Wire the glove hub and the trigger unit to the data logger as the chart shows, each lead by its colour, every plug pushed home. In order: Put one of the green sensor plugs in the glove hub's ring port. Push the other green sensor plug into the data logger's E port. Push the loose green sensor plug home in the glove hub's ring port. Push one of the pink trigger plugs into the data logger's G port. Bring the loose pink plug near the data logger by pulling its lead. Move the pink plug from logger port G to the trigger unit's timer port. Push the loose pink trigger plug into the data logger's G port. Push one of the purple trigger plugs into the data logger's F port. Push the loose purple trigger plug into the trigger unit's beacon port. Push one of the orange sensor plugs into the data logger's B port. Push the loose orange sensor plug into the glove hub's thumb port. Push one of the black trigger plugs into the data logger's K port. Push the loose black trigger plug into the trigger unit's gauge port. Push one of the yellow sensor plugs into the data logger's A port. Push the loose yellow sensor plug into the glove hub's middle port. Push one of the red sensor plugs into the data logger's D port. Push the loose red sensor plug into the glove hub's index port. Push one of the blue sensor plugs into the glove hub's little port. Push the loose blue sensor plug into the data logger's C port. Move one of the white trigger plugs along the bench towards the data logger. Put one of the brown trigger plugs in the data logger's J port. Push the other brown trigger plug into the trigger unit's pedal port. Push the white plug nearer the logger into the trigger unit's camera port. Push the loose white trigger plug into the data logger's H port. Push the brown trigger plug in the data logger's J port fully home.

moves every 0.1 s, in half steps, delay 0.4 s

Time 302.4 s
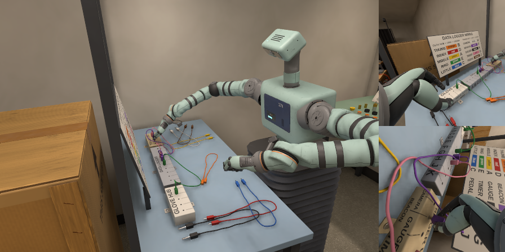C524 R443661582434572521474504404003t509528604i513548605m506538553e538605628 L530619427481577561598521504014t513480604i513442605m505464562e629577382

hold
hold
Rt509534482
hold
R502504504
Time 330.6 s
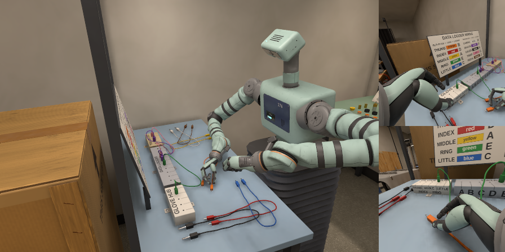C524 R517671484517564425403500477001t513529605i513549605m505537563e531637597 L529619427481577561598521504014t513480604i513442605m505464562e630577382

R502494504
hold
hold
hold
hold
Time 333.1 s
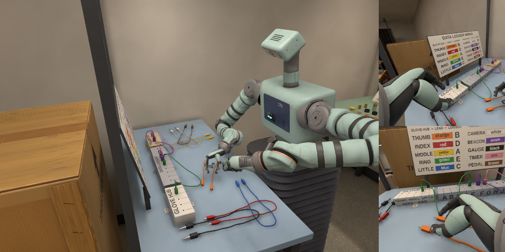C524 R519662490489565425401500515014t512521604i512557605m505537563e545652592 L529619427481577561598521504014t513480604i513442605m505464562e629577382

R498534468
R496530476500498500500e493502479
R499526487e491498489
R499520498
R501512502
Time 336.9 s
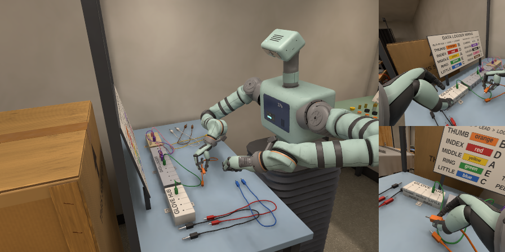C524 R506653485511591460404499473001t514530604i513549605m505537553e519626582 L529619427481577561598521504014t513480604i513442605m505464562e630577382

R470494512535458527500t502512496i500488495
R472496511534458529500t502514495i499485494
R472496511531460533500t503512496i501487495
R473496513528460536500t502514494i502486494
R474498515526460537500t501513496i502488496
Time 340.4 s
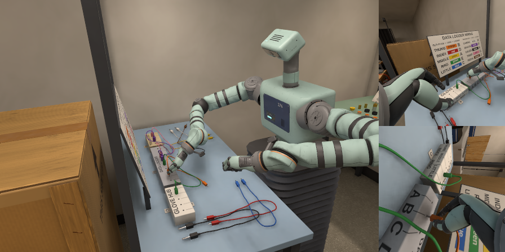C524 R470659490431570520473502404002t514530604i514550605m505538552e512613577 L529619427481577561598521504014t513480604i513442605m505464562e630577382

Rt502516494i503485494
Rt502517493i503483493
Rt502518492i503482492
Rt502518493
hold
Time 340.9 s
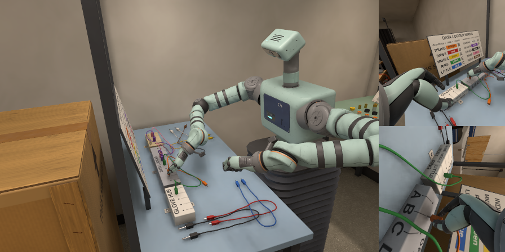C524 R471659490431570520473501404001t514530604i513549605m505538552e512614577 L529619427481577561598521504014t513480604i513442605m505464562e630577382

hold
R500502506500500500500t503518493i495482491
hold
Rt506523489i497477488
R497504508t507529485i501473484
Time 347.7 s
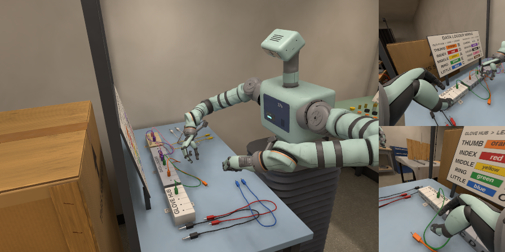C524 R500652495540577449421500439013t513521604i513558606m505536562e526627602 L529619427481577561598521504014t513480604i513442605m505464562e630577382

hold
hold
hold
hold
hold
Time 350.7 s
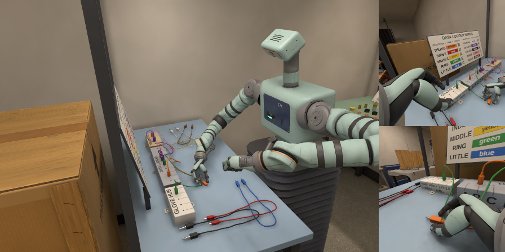C524 R509675488540564434415500448013t513521604i513558606m505536562e541647597 L529619427481577561598521504014t513480604i513442605m505464562e630577382

Rt499504500
Ri501496500
Rt500507498i501492497
Rt501515495i503485493m500500498
Rt501521492i504481490m500500497
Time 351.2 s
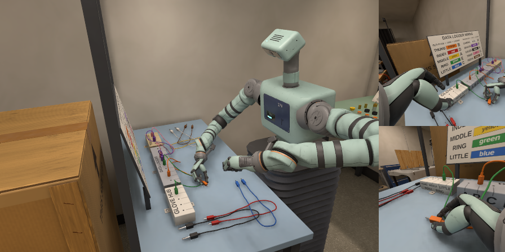C524 R509675488540564434415500448004t514526605i513549606m505536562e541647597 L529619427481577561598521504014t513480604i513442605m505464562e630577382

R503494501t501517494i503485493
R503486501t500511496i502491496m500500497
R501472502t500508497i501493497m500500497
R501458502i499492497
R506446498503498501500t501508498m500500497
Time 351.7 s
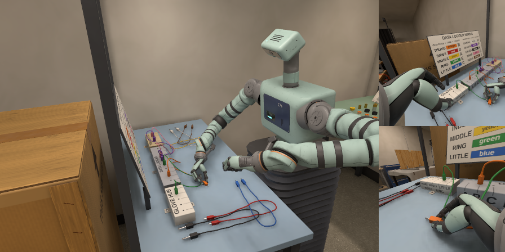C524 R509675488540564434415500448001t514527604i514546605m505536560e541647597 L529619427481577561598521504014t513480604i513442605m505464562e630577382

R513436488508492503500
R523426477512486508500t502509498i502490497m500500497
R536416466518478512500t502511497i502489496
R543412456521474515500t502514496i502487495m500501498
R544408454523472519500t502516494i502485493
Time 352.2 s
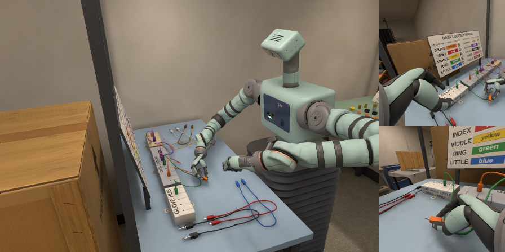C524 R510665487540565436415500447002t513527604i513547605m506536556e537643597 L529619427481577561598521504014t513480604i513442605m505464562e630577382

R546408455522470521500t502517493i503483492m500501499
R549408456521470519500t502519492i503482491
R549408456520470522500
R547408457518470523500i502482491e463406411
R542408455517470525500t503518493e477404408
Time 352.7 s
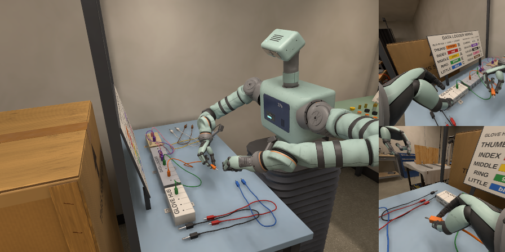C524 R520643477541581459429500430002t514528604i513547605m506537553e518626582 L529619427481577561598521504014t513480604i513442605m505464562e630577382

R533408450517472532500t504515495i500484493e489396405
R521410446517472536500t504509497i500490496
R509410442516472543500t503507498i500492497
R499410440513474547500t502510497i502490496
R497412441512474549500t500512496i502488495
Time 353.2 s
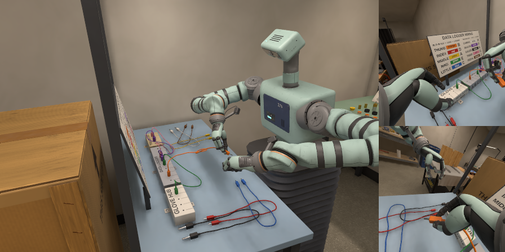C524 R531619465528595486452501413001t513528604i515547605m506538553e509598557 L529619427481577561598521504014t513480604i513442605m505464562e630577382

R498416442508474551500t500514495i502486494
R496418443505476550500t500516494i503485493
R493444451503478544500t500518493i503483492
R486488467502482536500t500519493i503482492
R476534484502488525500t501519493
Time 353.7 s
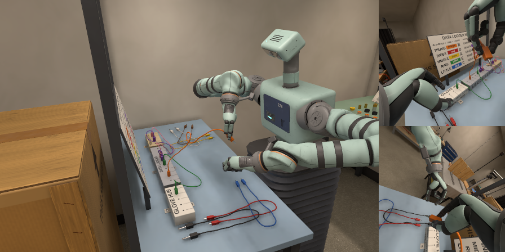C524 R531595448487599503476500403002t516527604i514547605m506538553e518572534 L529619427481577561598521504014t513480604i513442605m505464562e630577382

R470576495501492517500t502516495i500484493e485564500
R468598502500494511500t502509497i499490496
R470606506503494507500t502507498i500492497
R472606505503494507500
R474606504503496507500
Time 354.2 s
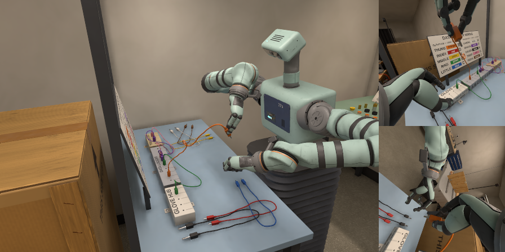C524 R526592438454589502493499400001t514528604i516547605m506538553e521574527 L529619427481577561598521504014t513480604i513442605m505464562e629577382

R471602503503496507500t500510497i501491497
R465596504502496510500
R460584502501496508500t500512497i501489496
R451566496499496507500t500513496i502487495
R444554495497496510500t501515495i503485494
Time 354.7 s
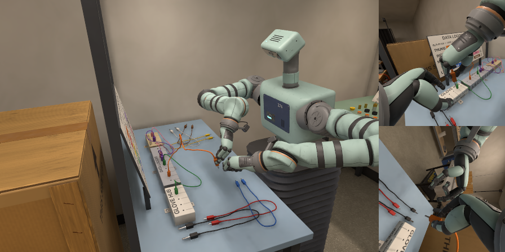C524 R517622438448585503498502400003t515527604i514547605m506538553e518593531 L529619427481577561598521504014t513480604i513442605m505464562e630577382

R443546493497498510500t500516494i503483493
R442542491497498508500t501518493i503481491
R442542491497498508500
R448536493497498508500
R457530496
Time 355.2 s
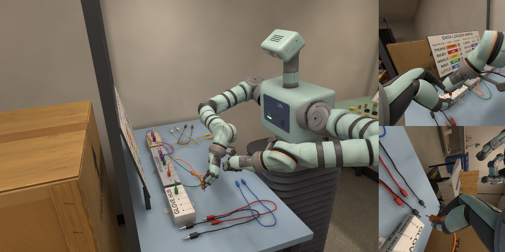C524 R503643436441581501502502400002t515528604i515547606m506538553e519604532 L529619427481577561598521504014t513480604i513442605m505464562e630577382

R471522497497500503500
R484512498
R496504500t500515494i503485493
R501498502t500509497i502490496
Rt499507498i501492497
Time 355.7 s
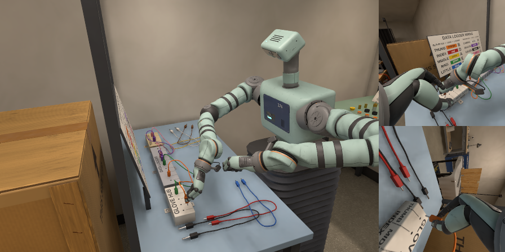C524 R488654434436577499503501400001t515528604i514547605m506538553e522609530 L529619427481577561598521504014t513480604i513442605m505464562e630577382

hold
hold
hold
hold
hold
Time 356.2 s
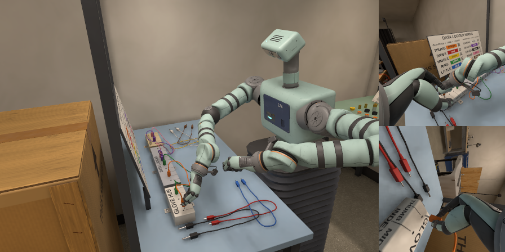C524 R487656433436577498503500400002t515527604i514547605m506538553e522609529 L529619427481577561598521504014t513480604i513442605m505464562e630577382

hold
hold
R502496506
hold
R502496504
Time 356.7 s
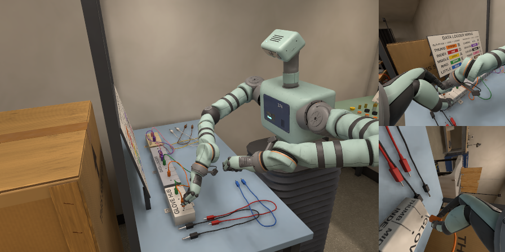C524 R487656433436577498503500400003t515527604i514547605m506538553e522609529 L529619427481577561598521504014t513480604i513442605m505464562e630577382

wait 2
R503498503502500506500
R506500504505500513500
R509502505505500517500
R509504505505500517500
R506504504505500511500
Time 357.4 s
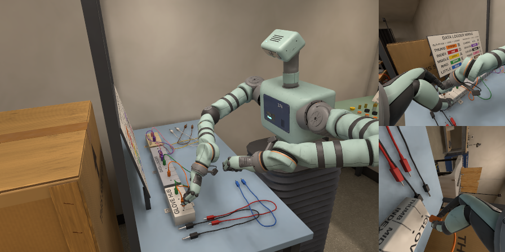C524 R487655434435576498503500400003t515527604i514547605m506538553e522609530 L529619427481577561598521504014t513480604i513442605m505464562e630577382

R501504502502500506500
R498504501
R498504501501500502500
R501504502
R503504503
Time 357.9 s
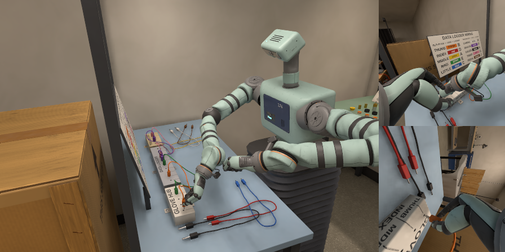C524 R488657434426567502503505400003t515527604i514547605m506538553e523611528 L529619427481577561598521504014t513480604i513442605m505464562e630577382

hold
Rt499510497
Rt499512496i502489496
Rt500514495i503487495
Rt501516495i503485494
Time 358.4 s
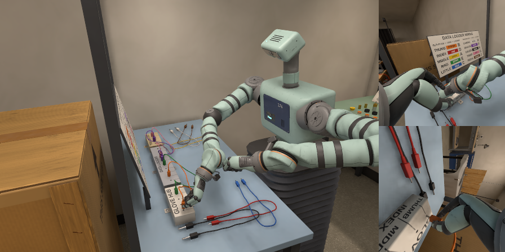C524 R488659434425566502503506400003t514527604i514547605m506538553e524612528 L529619427481577561598521504014t513480604i513442605m505464562e630577382

Rt501517494i503483493
Rt501518493i502481491
R500498504
Rt500512496i502486495
Rt500510497i502489496
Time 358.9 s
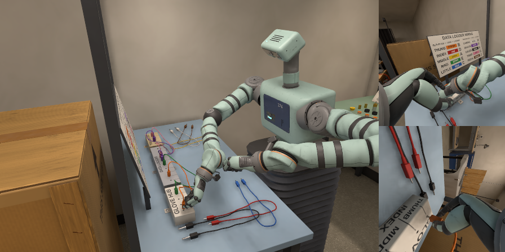C524 R488659433425566502503506400002t514528604i516547605m506538553e524612528 L529619427481577561598521504014t513480604i513442605m505464562e630577382

Rt501514495i503484493
R502502504t502522490i505476487
R500508504t503527487i506472484e503498497
R499514507t503529485i506472483
R497516508t503529486
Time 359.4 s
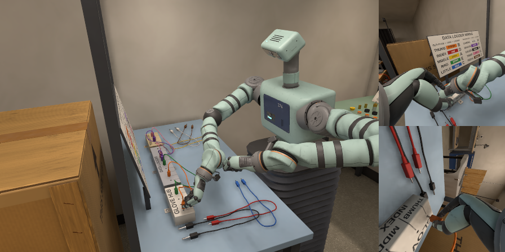C524 R488659434425566502503506400002t514528604i513548606m506538553e524612528 L529619427481577561598521504014t513480604i513442605m505464562e630577382

R499518507t503528486
R499520507
hold
hold
R499510507
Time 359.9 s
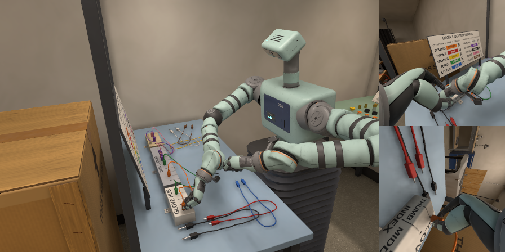C524 R487661434425566502503505400001t513529604i513547605m506538553e524613528 L529618427481577561598521504014t513480604i513442605m505464562e630577382

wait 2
R498506505
R498502505
R500496504
R502492504
R502490504
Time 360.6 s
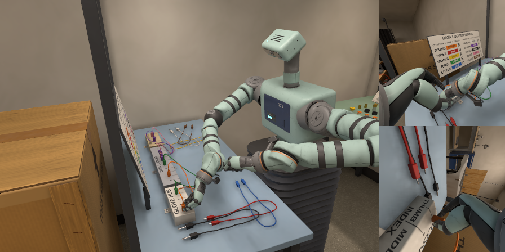C524 R488662434425566501503505400000t511530603i513548605m506538553e525613528 L529619427481577561598521504014t513480604i513442605m505464562e629577382

R503488503
hold
Rt501527487
hold
hold
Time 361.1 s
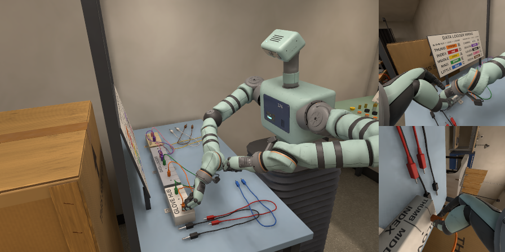C524 R487662434426567502503506400000t514530603i514548605m506538553e524613528 L529619427481577561598521504014t513480604i513442605m505464562e630577382

hold
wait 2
Le498516496
Le498536494
Le500550494
L503498503e501566493
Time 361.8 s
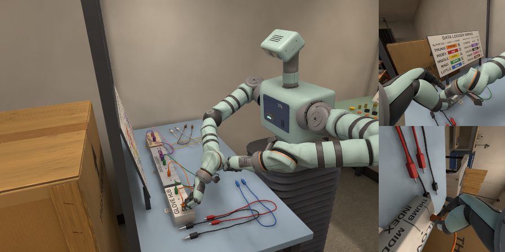C524 R487661434425567502503506400000t514530604i514548605m506538553e524613528 L529619427481577561598521504014t513480604i513442605m505464562e630577382

Le502580495
Le497590499
Le489594505
Rt500527486i506470482 L503496503e492564506
Le493524503
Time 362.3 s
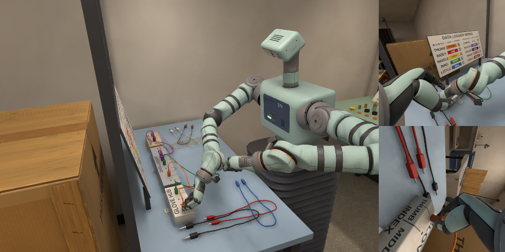C524 R487661434425567502503506400000t514530604i514548605m506538553e524612528 L529619427481577561598521504014t513480604i513442605m505464562e631590381

hold
hold
hold
Rt499517493i503481491
Rt500503499i501497499
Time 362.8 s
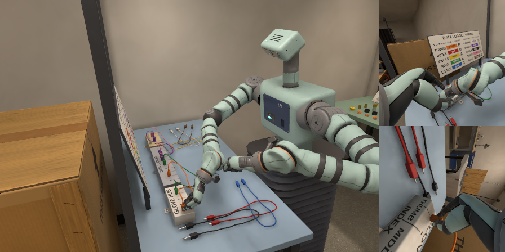C524 R487661434425567502503506400000t514530603i514548605m506538553e524612528 L529619427481577561598521504014t513480604i513442605m505464562e630603382

Rt500499500i500501500
Rt500498500i499501500
Rt500498500i499501500
Rt499498500i499502500
Rt499493500i499508499m500499502
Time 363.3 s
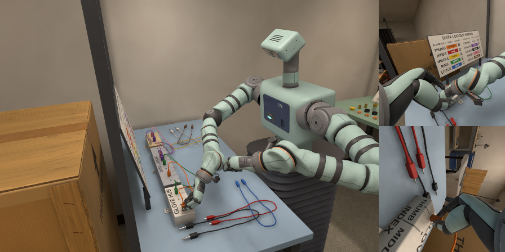C524 R487661434425566502503506400002t514529604i515549606m506538553e524612528 L529619427481577561598521504014t513480604i513442605m505464562e630603382

Rm500500504
Ri500505500m500498505
Ri500502500m500499506
Rm500500505
R501496502t500500501m500501504
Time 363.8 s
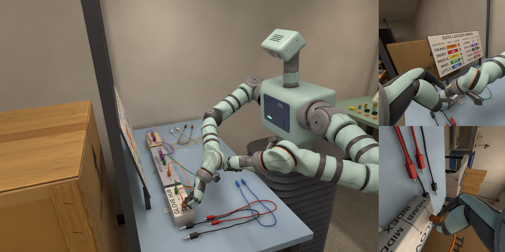C524 R488661434425566502503506400009t513524604i513554605m506537554e524612528 L529619427481577561598521504014t513480604i513442605m505464562e630603382

Rm500500502
Rm500500502
R506492504
R514482503
R523470503
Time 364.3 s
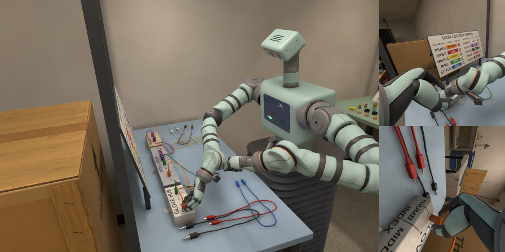C524 R487661434425566502503506400014t513520604i513558605m506537561e524612528 L529619427481577561598521504014t513480604i513442605m505464562e630603382

R532458504499500498500
R536452513498504496500
R531450533498508490500
R521452556496514480500e472486542
R508456583494522470500e464490565
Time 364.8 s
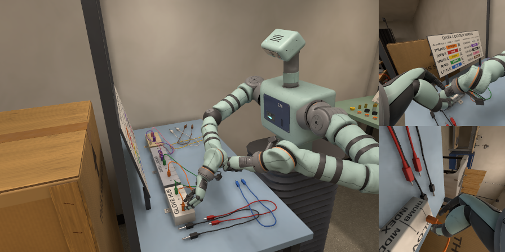C524 R491656434425567502503506400014t513521605i513558605m506536563e523611529 L529619427481577561598521504014t513480604i513442605m505464562e630603382

R500458604491528463500e463496582
R493460615488530460500e466500596
R491462620484532457500e474498606
R491464620482534456500
R491464620477534453500
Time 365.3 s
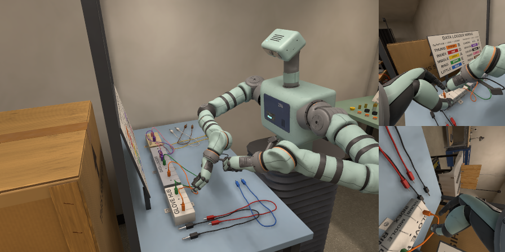C524 R497644449440579507490502400014t513521605i513558605m506536563e514608545 L529619427481577561598521504014t513480604i513442605m505464562e630603382

R489466621472534453500
R489466621468534455500
R491468620465534456500
R491468620464532459500
R494468622463530463500
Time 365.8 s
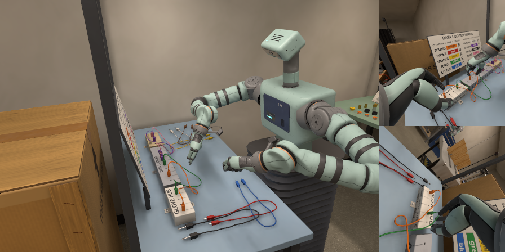C524 R496635481479598502460493409014t513521605i513558605m506536563e511608578 L529619427481577561598521504014t513480604i513442605m505464562e630603382

R495468623463526468500
R495468625463524474500e596482623
R496470621466522480500e602476605
R496472610470516484500e596470581
R496476590476514488500e579476556
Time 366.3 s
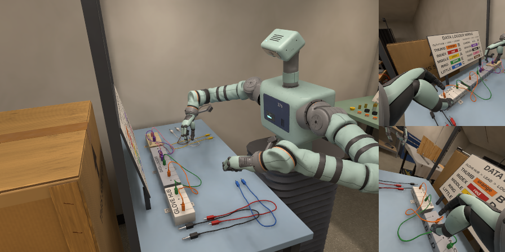C524 R495627513511594469431485429014t513521605i513558605m506536563e527607616 L529619427481577561598521504014t513480604i513442605m505464562e630603382

R497484562484510492500e552486533
R497490536491506493500e528498516
R498494516e511502506
Re503504501
hold
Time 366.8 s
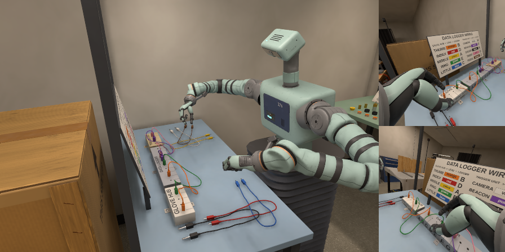C524 R494619540517579442418479447014t513521605i513558605m506536563e551600637 L529619428481577561598521504014t513480604i513442605m505464562e630603382

R503498501498500501500
hold
hold
hold
hold
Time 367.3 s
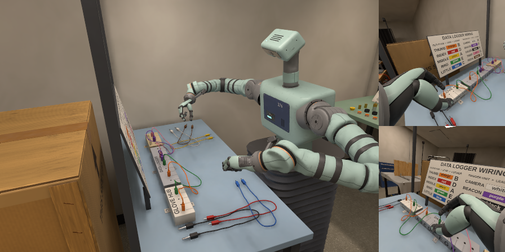C524 R494618543518577439417479449014t513521605i513558605m506536563e552601638 L529619427481577561598521504014t513480604i513442605m505464562e630603382

R502498499
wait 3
Re497532493
Re493578479
Re489602463
Re489604453
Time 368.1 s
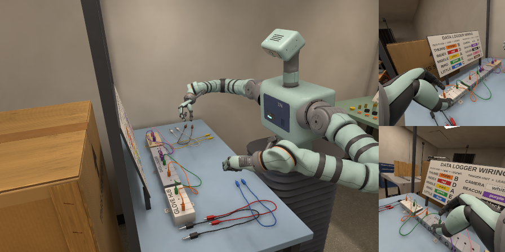C524 R494618543518577439417479449014t513521605i513558605m506536563e552602638 L529619427481577561598521504014t513480604i513442605m505464562e630603382

Re489600442
Re486592430
Re483584423
Re482574414
Re480564409
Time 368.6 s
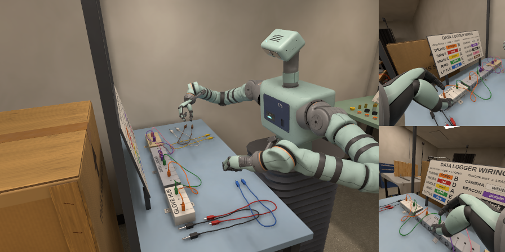C524 R493618543518577438417479449014t513521605i513558605m506536563e550627627 L529619428481577561598521504014t513480604i513442605m505464562e630603382

Re481552406
R504498500e485532433
Re492510471
hold
hold
